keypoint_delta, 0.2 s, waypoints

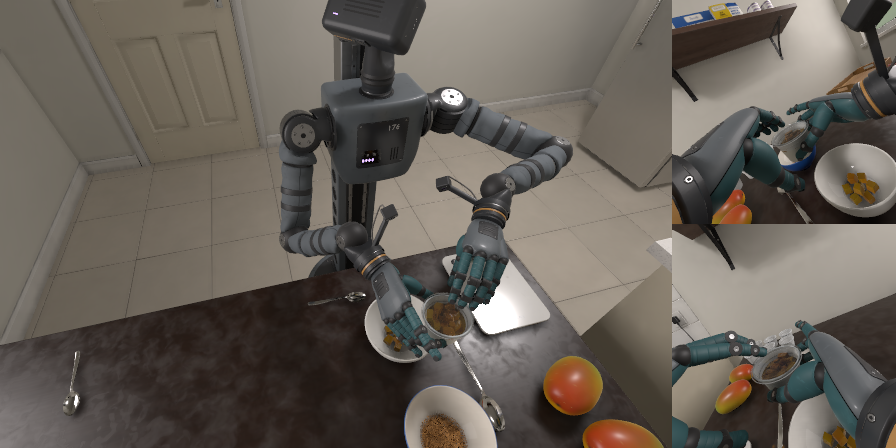R 179 549 288, 87 41 -29, -21 -23 -95, 90, tips 14 12 127, 26 143 97, 3 89 127, -14 82 125, -29 104 102. L 208 527 334, -34 77 -53, 25 62 74, 89, tips 15 5 124, 21 -98 126, 4 -99 125, -12 -99 122, -27 -97 106. Camera 1464, -1 73 69, 100 1 0

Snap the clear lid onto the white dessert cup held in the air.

R500489500497496486504503514t499513499i500500500m500493499r501495500l500500500 L514509513477483468481466497t500500500i500500500m500500500r500500500l500498499
